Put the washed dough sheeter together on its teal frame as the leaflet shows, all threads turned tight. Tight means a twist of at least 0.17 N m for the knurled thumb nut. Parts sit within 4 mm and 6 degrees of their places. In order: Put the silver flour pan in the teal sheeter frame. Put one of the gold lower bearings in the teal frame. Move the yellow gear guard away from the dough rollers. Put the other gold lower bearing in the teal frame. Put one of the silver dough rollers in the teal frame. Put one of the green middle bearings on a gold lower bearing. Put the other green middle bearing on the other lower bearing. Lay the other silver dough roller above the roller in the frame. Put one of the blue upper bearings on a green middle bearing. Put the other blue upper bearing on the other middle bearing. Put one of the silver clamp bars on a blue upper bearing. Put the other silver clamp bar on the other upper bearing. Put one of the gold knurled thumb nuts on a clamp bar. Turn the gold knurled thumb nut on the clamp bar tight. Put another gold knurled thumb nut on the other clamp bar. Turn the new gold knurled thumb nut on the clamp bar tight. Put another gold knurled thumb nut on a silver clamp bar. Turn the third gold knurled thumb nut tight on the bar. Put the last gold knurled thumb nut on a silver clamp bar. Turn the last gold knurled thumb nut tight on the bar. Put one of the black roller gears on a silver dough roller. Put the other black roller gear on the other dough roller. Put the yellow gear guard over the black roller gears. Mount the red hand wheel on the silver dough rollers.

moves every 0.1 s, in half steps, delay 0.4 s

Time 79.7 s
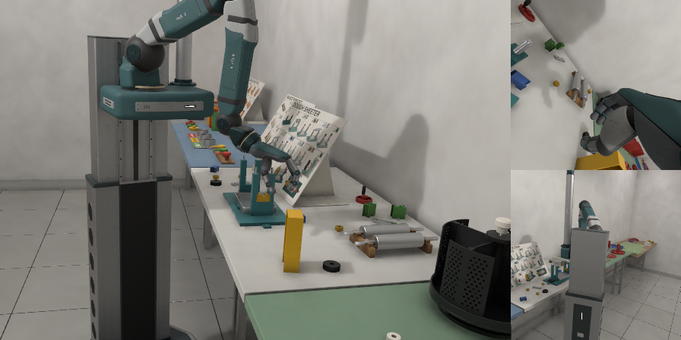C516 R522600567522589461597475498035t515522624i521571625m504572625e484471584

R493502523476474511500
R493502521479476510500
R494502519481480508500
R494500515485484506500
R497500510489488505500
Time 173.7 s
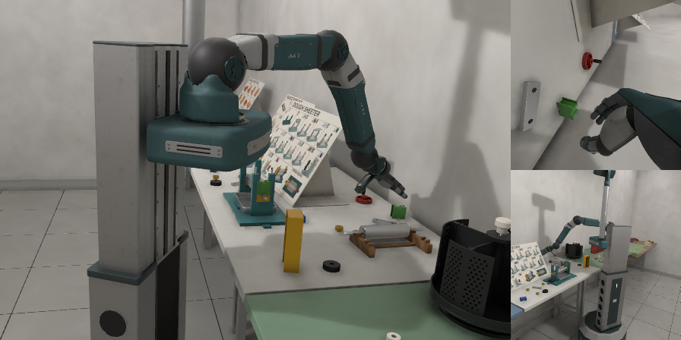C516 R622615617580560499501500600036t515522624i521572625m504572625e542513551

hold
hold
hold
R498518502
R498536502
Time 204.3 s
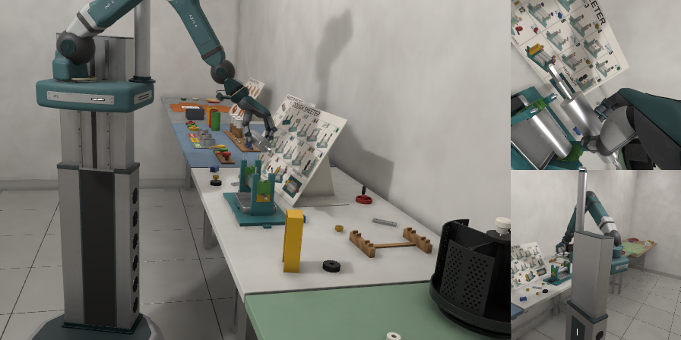C516 R505579624508596472596500528033t515523624i521570625m505571625e420458632

hold
hold
hold
hold
R500516500500500498500 B500500500
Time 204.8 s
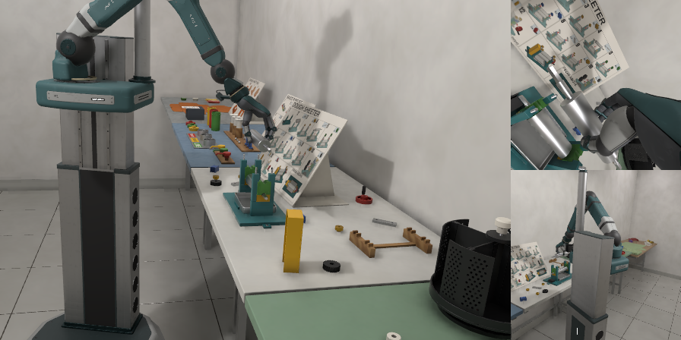C516 R505579623508596472596500527033t515523624i521570625m505571625e420458632

R500540498500502496500
R500560498501502494500
R502564496501502494500
R500556498501502494500
R498540500
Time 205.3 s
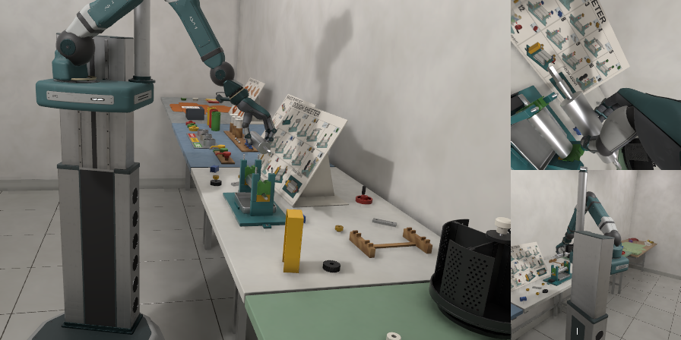C516 R505584623509596472596499527033t515522624i521570625m505571625e422461631

R498520500
hold
hold
hold
hold
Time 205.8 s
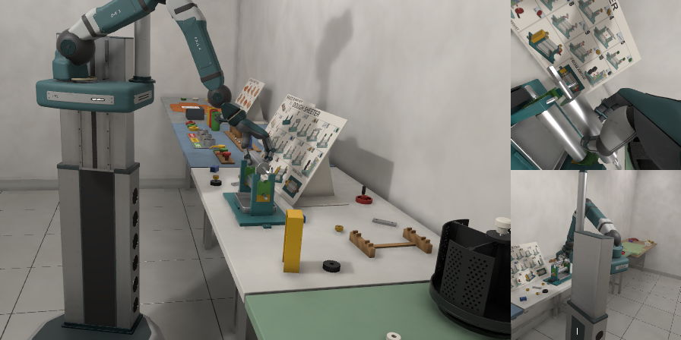C516 R505597622512595472597495525033t515522624i521570625m505571625e429470630

R496498502500500496500
R496500502499500492500
R496510502
R498518500
R500524500500500498500
R500520500
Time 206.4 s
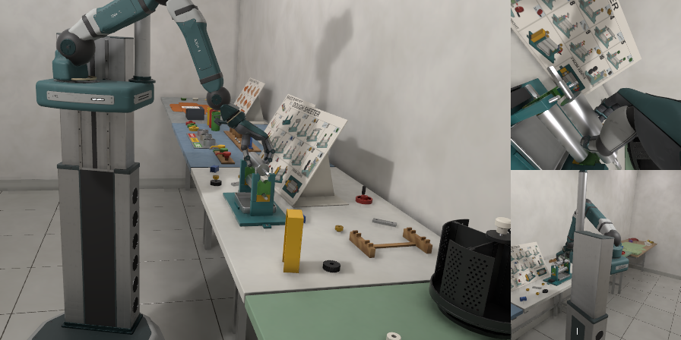C516 R505598623515595472596492525033t515522624i521570625m505571625e430471630

R498516502
R498508500
R498504500
R498500500
R498498502
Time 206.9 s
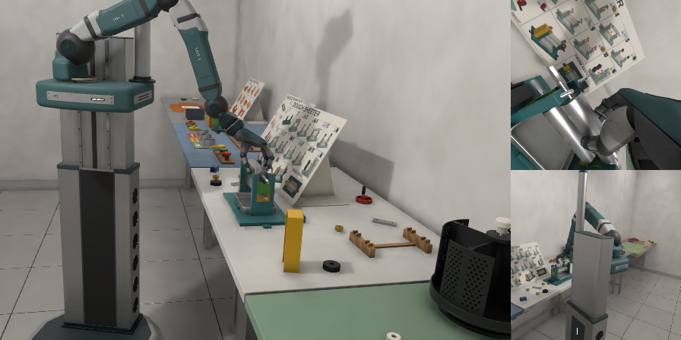C516 R505604623516595472596491525033t515522624i521570625m505571625e433476630

R498502500t501521495i500486497m500493498
Rt500507499i500495499m500498499
R500500500t500499500i500501500m500501500
Rt500497500i500503500m500503500
Rt500496500i500505500m500505500
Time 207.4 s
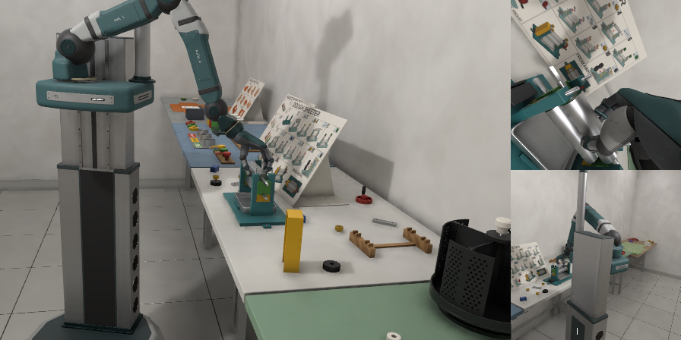C516 R505606623516595472596491525033t516522624i521570625m505571625e433477630

Rt500494500i500507500m500507500
Ri500505500m500504500
R498500500t500498500
R498496500
R498476500
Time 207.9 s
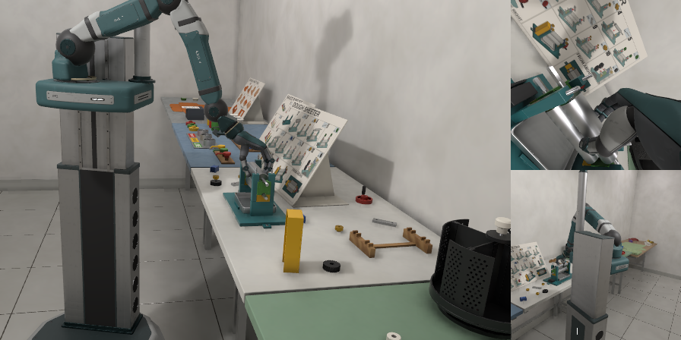C516 R505606622516595472596491525044t516517624i521576626m505577625e433477630

R500454500
R498430500
R494414501502502500500t500506500i500494500m500495500
R479414510508506501500
R459428519512510499500i500495500m500495500
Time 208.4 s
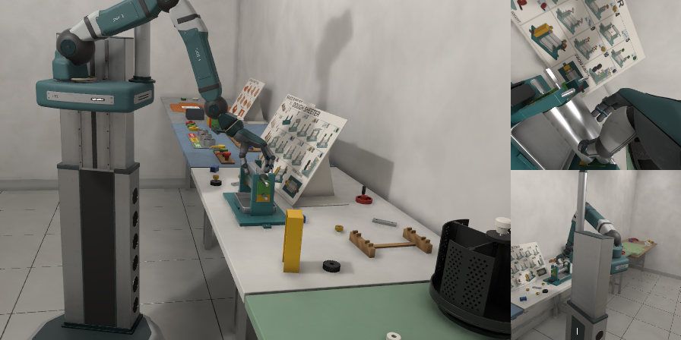C516 R505601622517595472596491525048t516515624i521578626m505579626e431473630

R436468527518516498500t500504499i500497499m500498499
R421510533525522497500t500511498i500493498m500496499
R417536534527522497500t500502500i500498500m500499500
R415544534527522497500t500506499i500495499m500497499
R416548532529522497500t499495501i500504501m499501500
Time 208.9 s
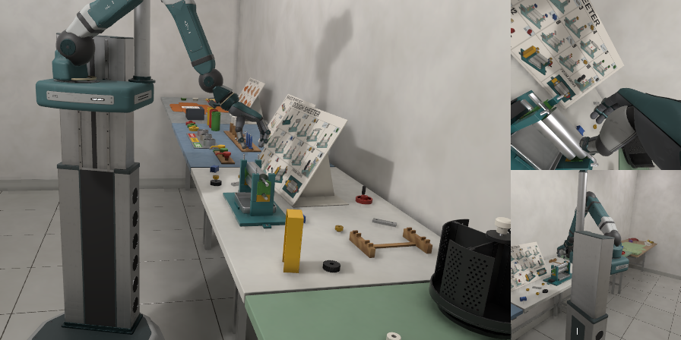C516 R496582627516597479598488517036t516521624i521572625m505573625e419457632

R418548530529522497500
R432546528529522497500i500504501
R448546526529522497500
R467546524529522497500t500499500
R485544524528522499500
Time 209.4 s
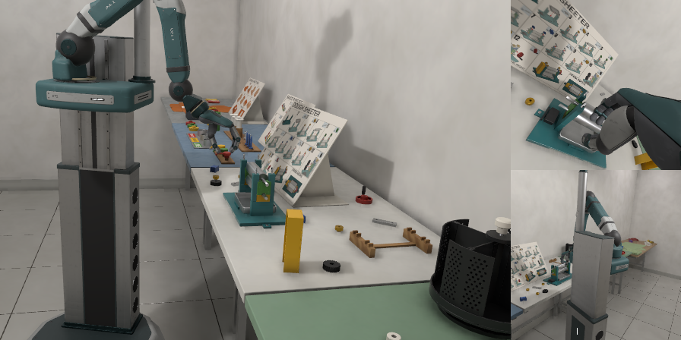C516 R474594636517599502598483492032t515524624i521571625m504571625e422460635

R501544524528520499500
R510544521528522499500
R516542520529522497500
R516542520527520497500
R514540518526520499500
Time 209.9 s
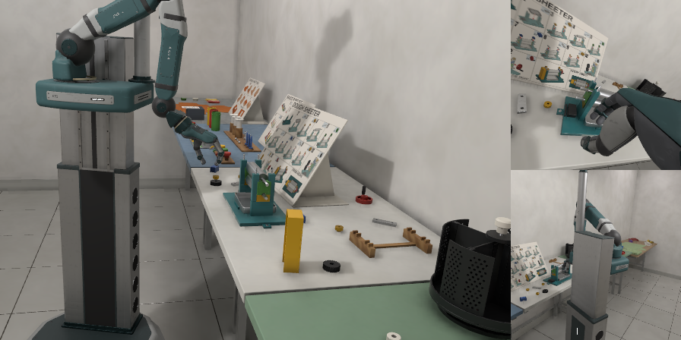C516 R466606644521595524594487467035t515522624i521572625m504572625e431473637

R512536516524518499500
R510528513518514498500
R507520509514510500500
R503510504
R502502500502502500500
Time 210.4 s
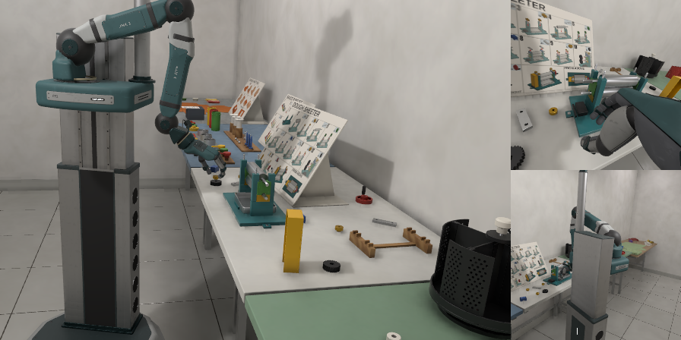C516 R471617650529586542585497448035t515522624i521572625m504572625e438487640

hold
hold
B499500501
B492500507
B480500519
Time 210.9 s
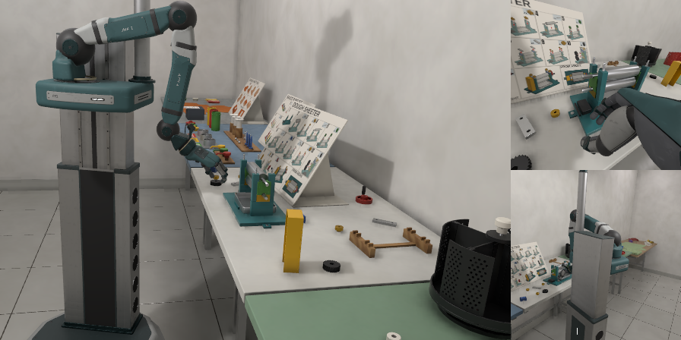C516 R472620651531583546582500443035t515522624i521572625m504572625e439490641

R499500506 B466499533
B454498545
B445497551
B442497553
R498498500 B442497552
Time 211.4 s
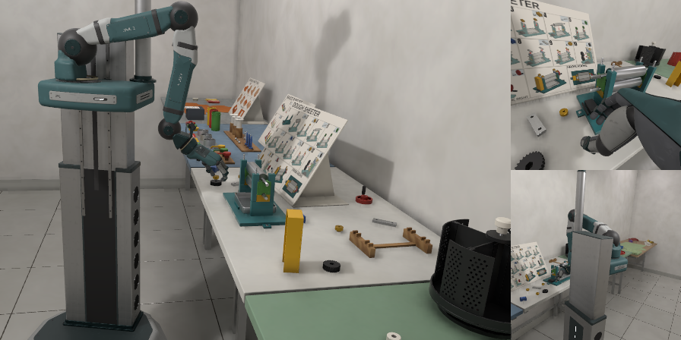C516 R472620664529583548585501448035t515522624i521572625m504572625e440490653

B447497548
B455498540
B466499529
B479499517
R501500494
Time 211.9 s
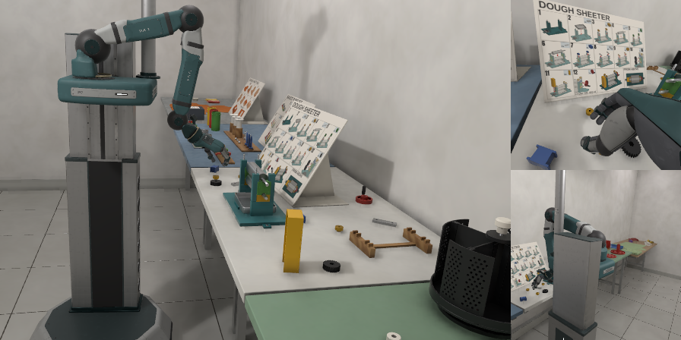C516 R468620717519583553594500465035t515522624i521572625m504572625e438490699

hold
hold
hold
hold
hold
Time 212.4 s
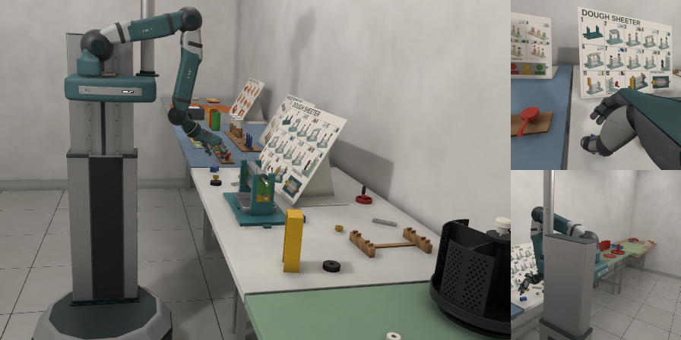C516 R464620733516583554596500471035t515522624i521572625m504572625e436490713

hold
R501518494498500500500
R501536492
R501542494498500500500
R500540496m500501501
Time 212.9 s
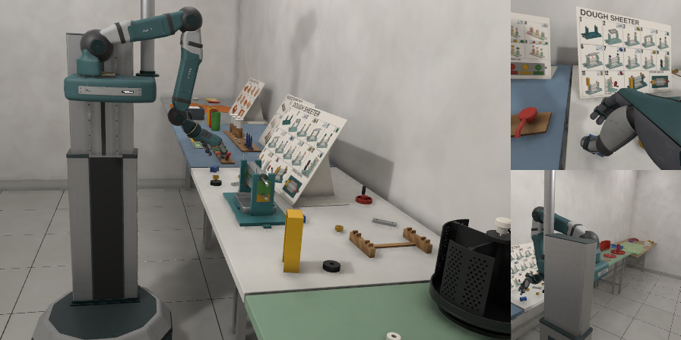C516 R464620732516583554596500470035t515522624i521572625m504572625e436490713

R498534498t501505499i500496499m500499500
R498524498t500502500i500498500m500498500
R500514498t501506499i500496499
R500510498t500498500i500501500m501500500
R500504500t500505500i500497500m500498500
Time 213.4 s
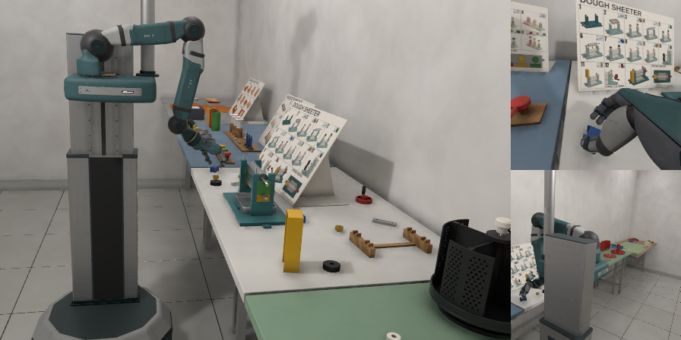C516 R464630731516584552596500471034t515523624i521571625m504572625e439500713

Rt500498501i500502501m500500501
Rt500504500i500498500m500498500
Rt500502500i500496500m500496500
Rt500504500m500494500
Ri500496500m500495500
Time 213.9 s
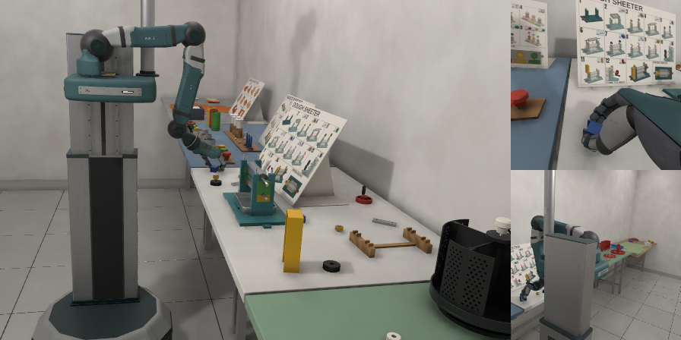C516 R464632731516584552596500471028t515526624i521569625m504570626e439503713

Rt500498500i500501500m500495500
Rt500501500i500499500m500499500
Rt500509498i500495499m500498499
Rt501517495i499490497m500497498
Rt501518494i499489496m500495497
Rm500494498
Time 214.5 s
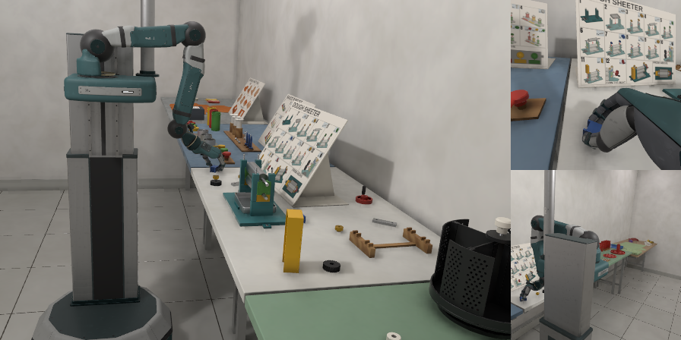C516 R464632731516584552596500471022t515527624i521565625m504564626e439503713

Ri500488496m501493498
hold
hold
R500476500
R504452498
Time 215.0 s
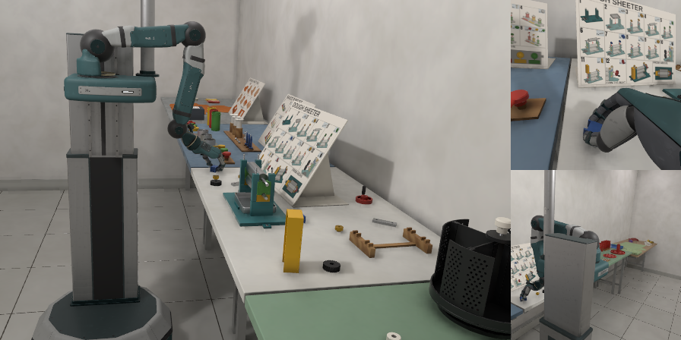C516 R464632731516584552596500471018t515531624i521564625m504564625e439503713

R530448486500506502500
R560454471500512502500
R578460457500514500500
R583462450500516500500
R583462446500516500500
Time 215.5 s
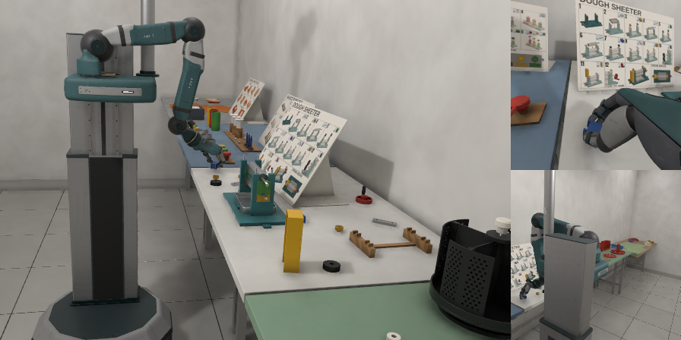C516 R466626731517584552595500470018t515531624i522563625m505564625e438494711

R580462439500516500500
R579464433500516500500
R577464431500516500500
R571464428498516500500
R569464426498514498500
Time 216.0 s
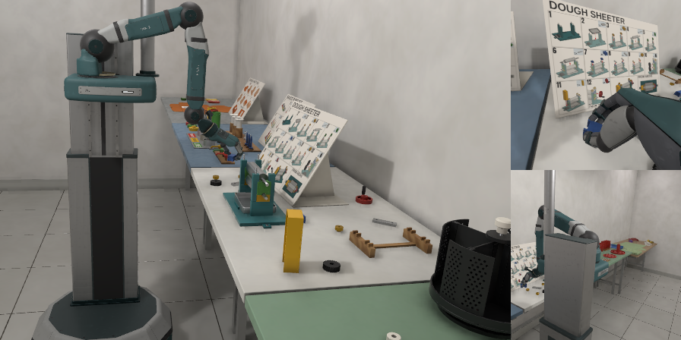C516 R487615718523584549590501457018t515531624i522563625m505564625e437484699

R566466421498516500500t503516495i499489497
R564466419500516500500
R560466417500516500500
R557466414498514500500
R555466410498514498500
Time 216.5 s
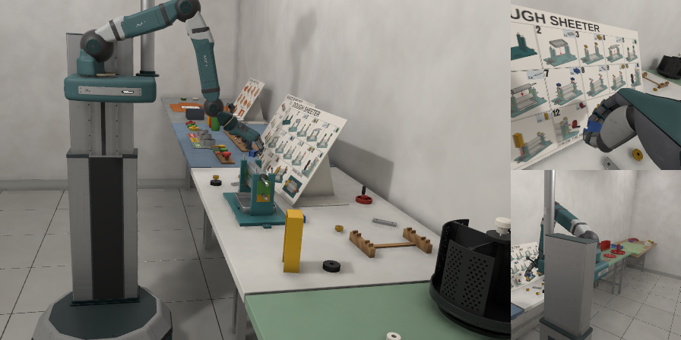C516 R508605700530584545583500444018t515531624i522563625m505564625e436480687

R551468410500514498500
R548468407500514500500
R544468407500514500500
R537470410500514500500
R532472415500512500500
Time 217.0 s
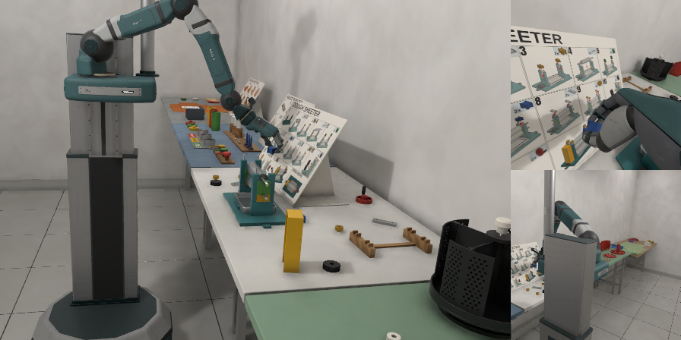C516 R524596677537584541574500433018t516530624i521563625m505563625e436479677

R527478431498510500500
R516484450498506498500
R507492473t500517495
R501496490500502500500
R498500498
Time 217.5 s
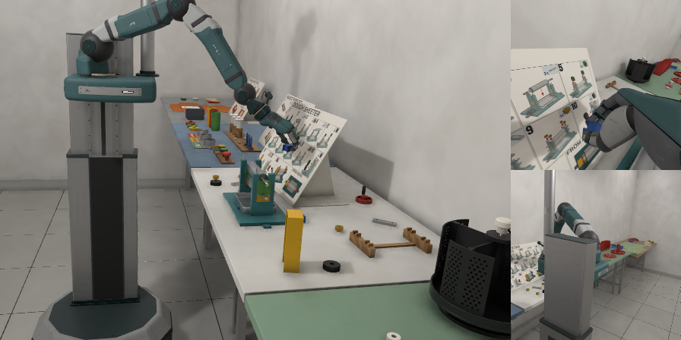C516 R536588654541584536565501424018t517530624i521563625m505563625e435481668

hold
hold
B495500492
B487500478
R498498502 B479501459
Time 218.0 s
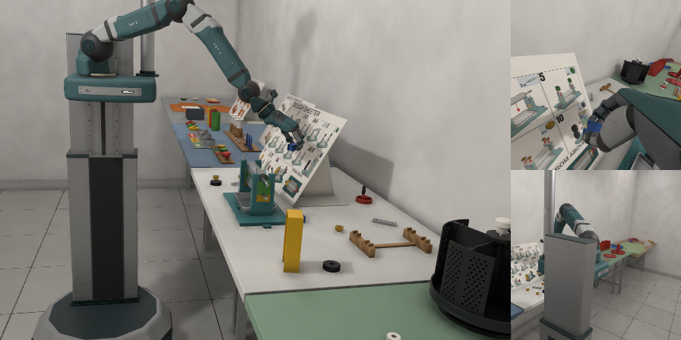C516 R537587649542584535564500423018t516530624i521563625m505563625e435481666

B472502442
R498498496 B466503430
R498500498 B462503424
B461504422
R500498502 B461504423
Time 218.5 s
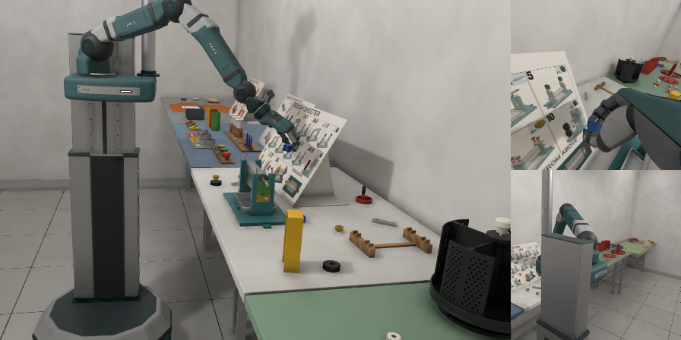C516 R530587641545584531556500417018t515530624i521563625m505563625e430481668

B463504429
B468503440
B474503453
R500502500 B482502467
R500502500 B491502484
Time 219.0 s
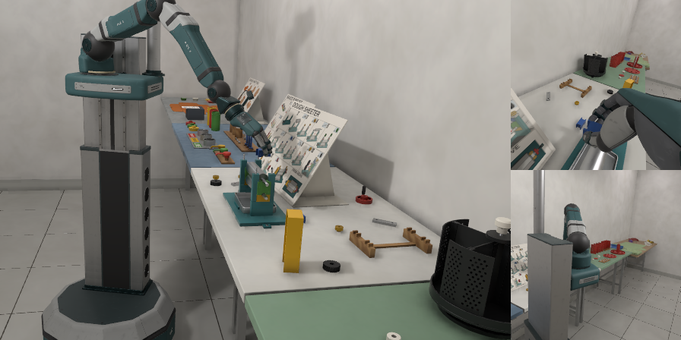C516 R506587617551584518532500405018t515530624i521563625m505563625e416481670

R502500500
hold
hold
hold
hold
